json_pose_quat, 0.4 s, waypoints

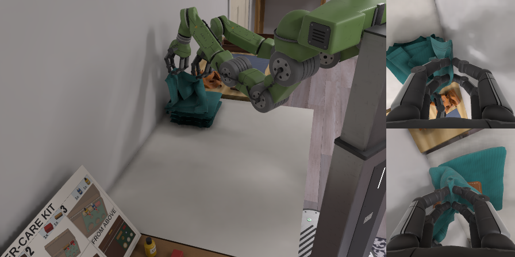R 692 145 164, 21 36 -91, -90 -30 -33, 1, tips 18 -7 146, 18 10 147, -18 8 147, -18 -7 148. L 683 278 233, 26 22 -94, 89 33 33, 0, tips 19 9 144, 18 -7 143, -18 -7 143, -18 9 144. Base. Camera -579 984 916, 70 -43 -57, -56 -83 -5
{"right": {"position": [0.692, 0.145, 0.164], "rotation": [0.213, -0.807, 0.551, 0.016], "gripper": 0.001, "thumb": [0.018, -0.007, 0.146], "index": [0.018, 0.010, 0.147], "middle": [-0.018, 0.008, 0.147], "ring": [-0.018, -0.007, 0.148]}, "left": {"position": [0.683, 0.278, 0.233], "rotation": [0.046, 0.555, 0.813, 0.169], "gripper": 0.000, "thumb": [0.019, 0.009, 0.144], "index": [0.018, -0.007, 0.143], "middle": [-0.018, -0.007, 0.143], "ring": [-0.018, 0.009, 0.144]}, "base": [0.000, 0.000, 0.000]}

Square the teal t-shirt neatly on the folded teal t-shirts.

{"right": {"position": [0.680, 0.130, 0.147], "rotation": [0.207, -0.823, 0.528, -0.001], "gripper": 0.000, "thumb": [0.018, 0.027, 0.123], "index": [0.018, -0.036, 0.109], "middle": [-0.018, -0.039, 0.108], "ring": [-0.018, 0.040, 0.107]}, "left": {"position": [0.660, 0.268, 0.204], "rotation": [0.056, 0.531, 0.829, 0.167], "thumb": [0.019, -0.019, 0.126], "index": [0.018, 0.031, 0.115], "middle": [-0.018, 0.031, 0.114], "ring": [-0.018, -0.030, 0.115]}}
